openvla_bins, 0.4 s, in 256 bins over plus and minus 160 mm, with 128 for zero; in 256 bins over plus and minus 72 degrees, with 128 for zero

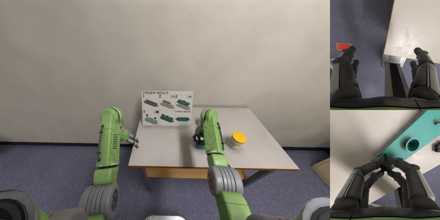R 244 222 777, 0 74 67, 74 45 -50, 4, tips 18 -8 148, 18 12 146, -18 13 147, -18 -10 147. L -244 216 670, 0 75 67, 99 -9 11, 126, tips 18 74 147, 18 -74 147, -18 -74 147, -18 74 147. Base. Camera 747, 0 -74 -67

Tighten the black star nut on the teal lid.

128 128 128 128 193 187 0 128 136 123 128 118 123 128 116 123 128 138 122 128 128 128 128 128 128 255 128 128 128 128 128 128 128 128 128 128 128 128 128 128 128
